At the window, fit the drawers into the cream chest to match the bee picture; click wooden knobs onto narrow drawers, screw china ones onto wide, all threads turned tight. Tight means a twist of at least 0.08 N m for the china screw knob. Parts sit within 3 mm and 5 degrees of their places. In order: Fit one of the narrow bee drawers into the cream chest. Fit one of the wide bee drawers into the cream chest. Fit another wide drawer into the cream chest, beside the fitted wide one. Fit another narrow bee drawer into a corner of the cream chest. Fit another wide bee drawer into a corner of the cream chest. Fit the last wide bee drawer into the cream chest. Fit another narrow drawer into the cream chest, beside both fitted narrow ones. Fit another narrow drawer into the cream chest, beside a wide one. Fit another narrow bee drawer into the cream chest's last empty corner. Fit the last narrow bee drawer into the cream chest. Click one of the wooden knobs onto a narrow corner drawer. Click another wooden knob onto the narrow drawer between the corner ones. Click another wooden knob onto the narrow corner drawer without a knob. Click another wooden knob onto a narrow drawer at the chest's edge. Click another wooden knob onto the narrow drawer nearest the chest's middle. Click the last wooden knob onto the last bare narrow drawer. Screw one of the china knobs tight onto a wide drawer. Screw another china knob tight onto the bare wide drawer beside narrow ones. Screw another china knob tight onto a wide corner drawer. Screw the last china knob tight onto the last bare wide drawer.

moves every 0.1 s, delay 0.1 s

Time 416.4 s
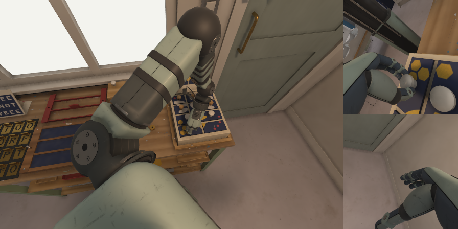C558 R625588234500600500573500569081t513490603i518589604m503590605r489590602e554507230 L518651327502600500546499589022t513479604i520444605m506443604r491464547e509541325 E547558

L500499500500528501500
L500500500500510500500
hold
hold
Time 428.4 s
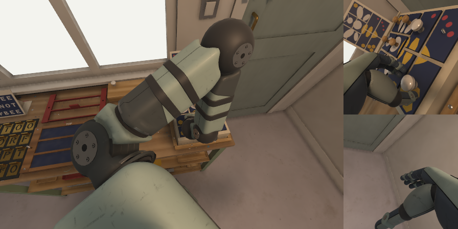C558 R625588234500600500573500569081t513490603i518589604m503590605r489590602e555507230 L519651327501600499498499400040t513487604i520434606m505434605r491466555e520540311 E547558

L499499499500446500500
L498500499499446500500
L498500500499447501500
L498499500499463501500
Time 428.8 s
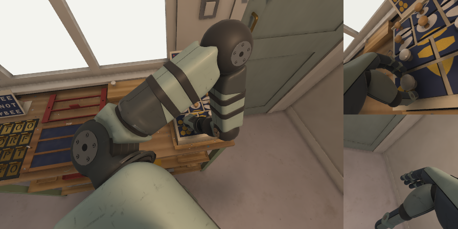C558 R625588234500600500573500569081t513490603i518589604m503590605r489590602e554507230 L519651327502600500568498427040t513487604i520434606m505434605r491466555e519540312 E547558

L498500499500484501500
L498500499500497500500
hold
Lt500499500i500502500m500501500
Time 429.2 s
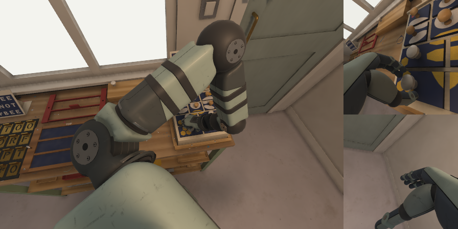C558 R625588233500600500573500569081t513490603i518589604m503590605r489590602e554507230 L519651327501600499583498445040t513487604i520434606m505434605r491466555e518542315 E547558

Lt500495500i500505500m500505500
Lt500492500i500506500m500508500
L499501500t500495500i500506500m500505500
Lt500496500i500506500m500505500
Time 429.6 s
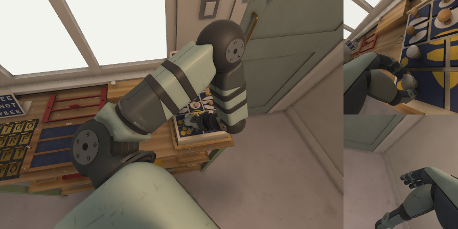C558 R625588234500600500573500569081t513490603i518589604m503590605r489590602e554507230 L519651327501600499583498445029t513482604i520439606m505440605r491466555e518542315 E547558

L499500499500501500500t500496500m500504500
L499499500500502500500i500502500
L499499500500518500500t500497499i499504499m500502499
L499500500501538500500t501486496i499509497m500507497r500500498
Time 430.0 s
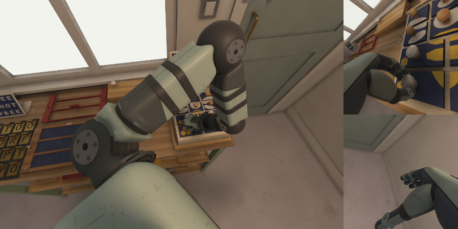C558 R625588234500600500573500569081t513490603i518589604m503590605r489590602e555507230 L519651327501600499581498442025t513480605i520443606m505443606r491466555e518542315 E547558

L499500499501550499500t502477492i498513496m500511495
L499500499500553499500t502478493m500510496r500500498
L499500499500553500500m500510496r500500498
L499500500501553500500r500500498
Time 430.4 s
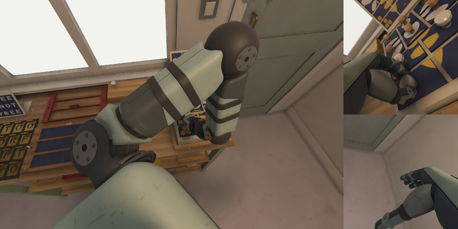C558 R625588234500600500573500569081t513490603i518589604m503590605r489590602e554507230 L519651327501600499524499403021t513478604i520444605m505444605r491466553e521540309 E547558

L499501500500552499500t501481494m500509497r500500498
L499501499500551499500t501483495i499510497r500500498
L498501499500544499500t501484495m500508497r500500498
L498502500500533498500t501485496i499509498m500508498r500499498
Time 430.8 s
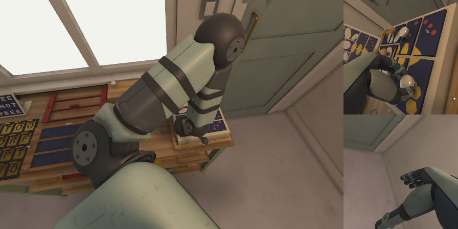C558 R625588234500600500573500569081t513490603i518589604m503590605r489590602e554507230 L519652327501600499453499412021t513478604i520444605m505443605r491466551e517540315 E547558

L498501500499526497500t501486496m500507498r500499498
L498501500499526499500r500499498
L498502499499532500500t501487497i498508498r500499498
L498502500501543501500
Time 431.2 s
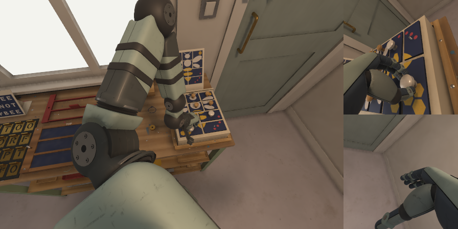C558 R625588234500600500573500569081t513490603i518589604m503590605r489590602e555507230 L519651326502600498419500442022t514478604i520444606m506443605r491465548e477542343 E547558

L499501500502551501500r500499499
L499501500501554500500
L500501500500554499500
L500501500500554499500
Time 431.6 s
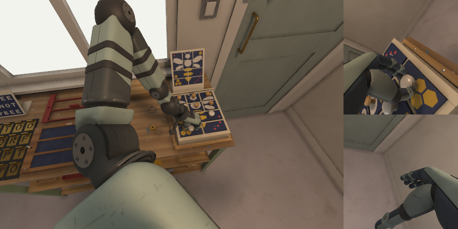C558 R625588234500600500573500569081t513490603i518589604m503590605r489590602e555507230 L520651327501600500400501502022t514479604i520444606m506444605r491464547e463544345 E547558

L500501500500554500500
L500501500500554500500
L500500500500554500500
L500500501500554500500
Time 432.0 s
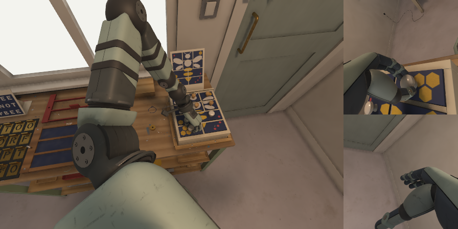C558 R625588234500600500573500569081t513490603i518589604m503590605r489590602e555507230 L519651327502600501429501570022t514479604i520444606m506444605r491464547e470542344 E547558

L500500500500554501500t500487497i499508498m499506498
L500500500500554501500
L500500499500554500500
L501500499501554500500
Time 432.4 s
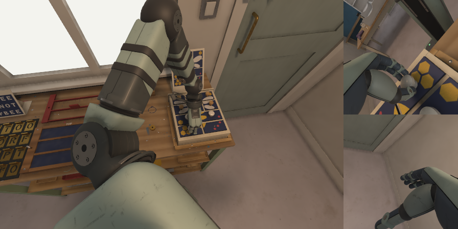C558 R625588234500600500573500569081t513490603i518589604m503590605r489590602e555507230 L519651327502600500498500600022t514479604i520444606m505444605r491464547e490541338 E547558

L501500499501554500500
L501499499501553501500
L501499499500537501500
L501499499500516501500
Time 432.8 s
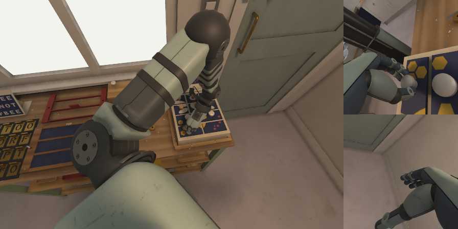C558 R625588234500600500573500569081t513490603i518589604m503590605r489590602e555507230 L519651327502600500566499575022t514479604i520444606m505444605r491464547e512541322 E547558

hold
Lt499489497i499507498m500505498
L500500500500500500500t499491498m500504499
Lt500496499i500503499m500502499
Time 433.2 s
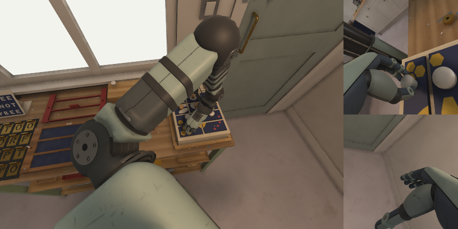C558 R625588234500600500573500569081t513490603i518589604m503590605r489590602e555507230 L519651327502600499570499571022t515479604i520444606m505444605r491464547e516541317 E547558

Lt500501500i500499500m500501500
Lm500499500e503503498
L500500499500498500500t500501500
L500500500500482500500t500501500i500499500m500499500
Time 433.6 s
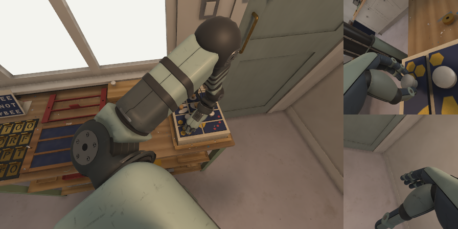C558 R625588234500600500573500569081t513490603i518589604m503590605r489590602e555507230 L519651327502600499570499571025t515480604i520442606m505443605r491464547e517542317 E547558

L499500500500462500500t500502500i500498500m500498500
L498500501499449500500t499506500i499493500m500494500r500501502
L497500500499446500500t499507500i499491499m500493500r500502505
L498499500499446500500t498505500i500494500r500502505
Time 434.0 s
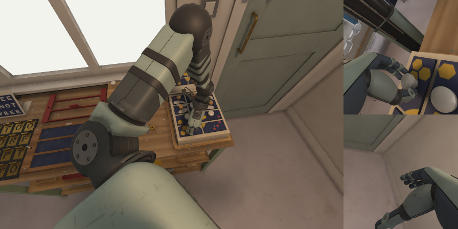C558 R625588233500600500573500569081t513490603i518589604m503590605r489590602e554507230 L519651327502600500523500597033t514484604i520438606m505439605r491464548e505541329 E547558

L499499499499446500500i500498500m501497500r500501505
L500499498499446500500i500501500r500501504
L499499498499446500500
L499499499499446500500
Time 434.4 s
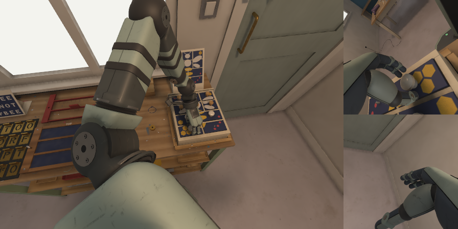C558 R625588233500600500573500569081t513490603i518589604m503590605r489590602e555507230 L519651327502600499440502580040t513487604i520434605m505434606r491466554e478541342 E547558

L499500500500446500500r500500501
L500499500500446500500
L500499499500446501500
L500499499500446501500
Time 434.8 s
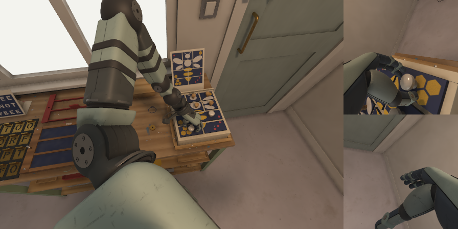C558 R625588234500600500573500569081t513490603i518589604m503590605r489590602e555507230 L520651327502600499403502525040t513488604i520434605m506434606r491466555e467541344 E547558

L500499499500447500500
L500499500500457499500
L500499500501469500500
L500500500501477500500
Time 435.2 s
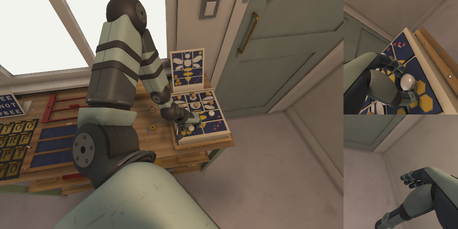C558 R625588234500600500573500569081t513490603i518589604m503590605r489590602e555507230 L519651327502600499409501459040t513488604i520434605m506434606r491466555e469543344 E547558

L500499499500479500500
L500499499500479500500
L501498499500479500500
L501499499500479500500
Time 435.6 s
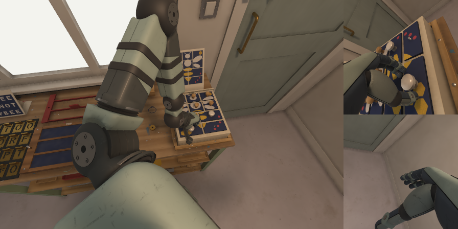C558 R625588234500600500573500569081t513490603i518589604m503590605r489590602e555507230 L520651327502600499426501433040t513488604i520434605m506434606r491466555e488539337 E547558

L500499499500479500500
L500499500500479500500
L499499500500479500500e533506466
L499499500500475500500e523507474
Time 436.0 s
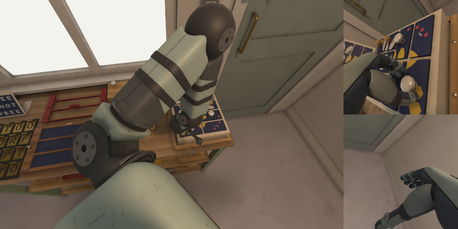C558 R625588234500600500573500569081t513490603i518589604m503590605r489590602e554507230 L519651327502600499451500413040t513488604i520434605m506434606r491466555e515538316 E547558

L499500500499463500500e520506475
L500500501500453500500e512505487
L500499500500447500500
L499499500500445500500
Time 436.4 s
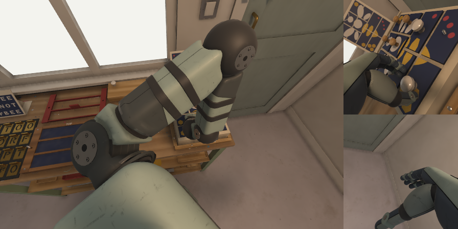C558 R625588234500600500573500569081t513490603i518589604m503590605r489590602e555507230 L520651327502600499500499400040t513488604i520434605m506434606r491466555e520539310 E547558

L499499500500445500500
L498501499499445500500e494508516
L498500500499446500500e493509518
L498500500499452501500
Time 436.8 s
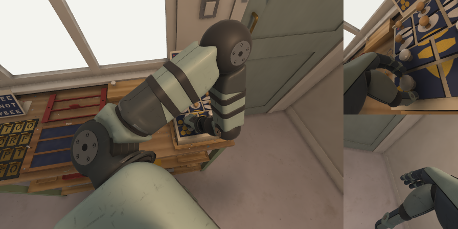C558 R625588234500600500573500569081t513490603i518589604m503590605r489590602e554507230 L520651327503600500571498429040t513488604i520434605m506434606r491466555e519541312 E547558

L499499500499472501500
hold
hold
L498500499
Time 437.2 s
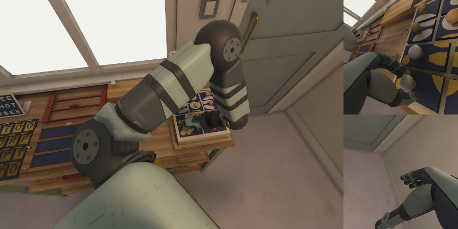C558 R625588233500600500573500569081t513490603i518589604m503590605r489590602e554507230 L520651327502600499591498458040t513488604i520434605m506434606r491466555e517543317 E547558

hold
Lt500497500i500503500m500503500
L497501500t500494500i500506500m500506500
L496501499t500491500i500509500m500509500
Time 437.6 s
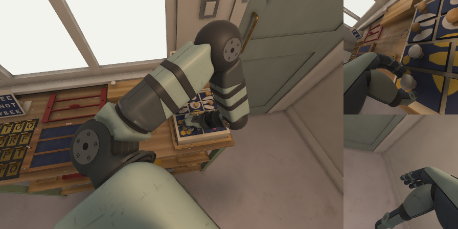C558 R625588234500600500573500569081t513490603i518589604m503590605r489590602e554507230 L520651327502600499590498457038t513486604i520436605m506436606r491466555e517543317 E547558

Lt500490500i500505500m500506500
Lt500496500i500505500m500506500
Li500502499m500502499
L499500500500506499500t501485495i499509497m499509496r500500499
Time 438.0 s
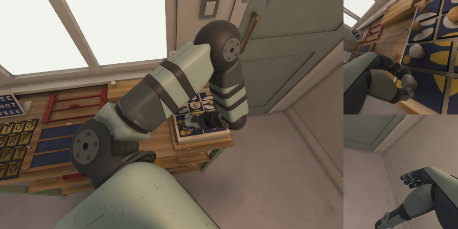C558 R625588234500600500573500569081t513490603i518589604m503590605r489590602e554507230 L519651327502600499590498457024t513480605i520443606m506443606r491466555e517543317 E547558

L500501500500525499500t503472489i498514495m499514493r500500497
L500501500501542500500t503469487i498515495m499515493
L499500499501550500500i498515495m500516494
L499500500501552500500r500500498
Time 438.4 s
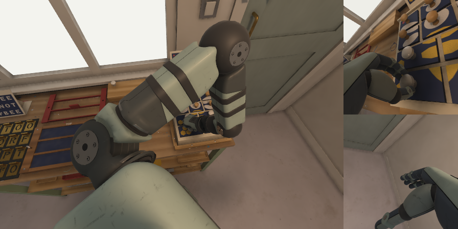C558 R625588234500600500573500569081t513490603i518589604m503590605r489590602e554507230 L519652327502600499559499419020t513477604i520444605m505444605r491466553e520541311 E547558

L499500500501552499500t503472488m500515494r500500498
L499500500501552499500t502475490i498513496m499513494r500500498
L500501500500551499500t502477492i498512497m499512495r500500498
L499501500500551500500t501480493i499511497m500511496r500499498
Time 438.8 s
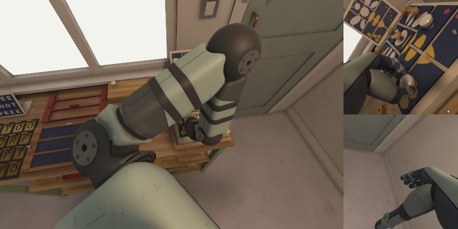C558 R625588234500600500573500569081t513490603i518589604m503590605r489590602e555507230 L519652327502600499497500400020t513477604i520444605m505444605r491466551e522540308 E547558

L499501500500546499500t501481493i499510497m500510496r500499498
L499501500499537497500t501482494r500499498
L499501500498527495500i499509498m500510497
L499501499497523496500r500499499
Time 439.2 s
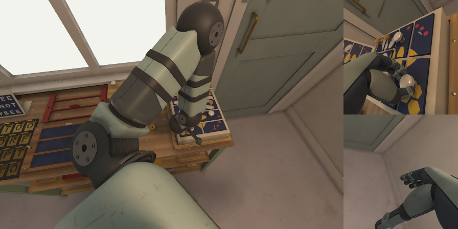C558 R625588234500600500573500569081t513490603i518589604m503590605r489590602e554507230 L519652327503600498441500419021t513478604i520444605m504444605r491465548e509539324 E547558

L500501498496524497500r500499499
L499501499500536500500
L498502500506551502500
L499501500506558501500
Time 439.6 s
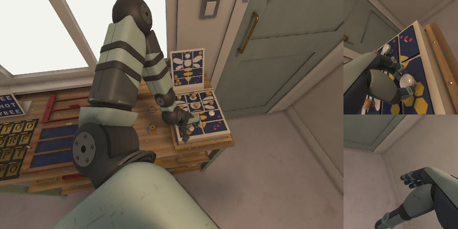C558 R625588234500600500573500569081t513490603i518589604m503590605r489590602e555507230 L519651326503600496413501451021t514477604i521444605m505444605r491464547e473543344 E547558

L500501500503556500500t501483495m500509496
L499501500501553500500
L499501500500553500500
L499501500500553500500
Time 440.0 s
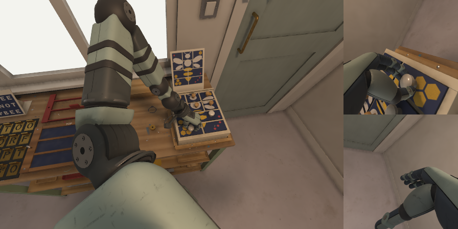C558 R625588234500600500573500569081t513490603i518589604m503590605r489590602e555507230 L519651327502600501404502528021t514478604i521444605m505444605r491464547e463543345 E547558

L499500500500550500500
L499500500500547500500t501481494i498510497m500510497
L500500500500541500500
L500500500500532500500
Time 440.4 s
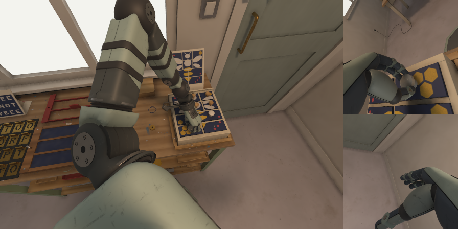C558 R625588234500600500573500569081t513490603i518589604m503590605r489590602e555507230 L519651327503600500444501583021t515478604i520444605m505444605r491464547e475541343 E547558

L499500500500526501500
L499500500500524501500
L499501500500520501500
L499500500500514500500
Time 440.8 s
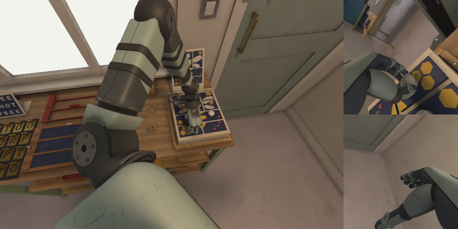C558 R625588234500600500573500569081t513490603i518589604m503590605r489590602e554507230 L519651327503600500478501598021t517478604i520444605m504445605r491464547e486541340 E547558

L498500500500510500500
L498501500500508500500t497482494i499510497m500508496
L498500500500508500500
L498500500500508500500
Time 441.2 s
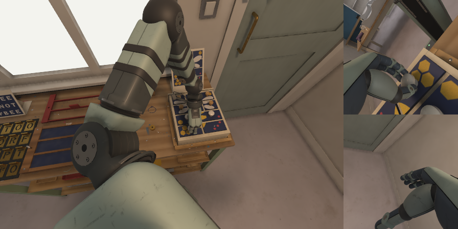C558 R625588234500600500573500569081t513490603i518589604m503590605r489590602e554507230 L519651327503600499492501600020t518478604i520444605m504446605r491464547e491541338 E547558

L498501500500508501500
L498500500500508501500
L498500500500508500500t496481494i499511497m501509497
L499500500500497500500
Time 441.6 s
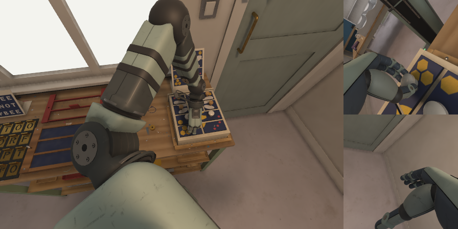C558 R625588234500600500573500569081t513490603i518589604m503590605r489590602e554507230 L519651327503600499503501600020t520477604i520443605m504446605r491464547e494541336 E547558

L499500500500494500500
hold
hold
hold
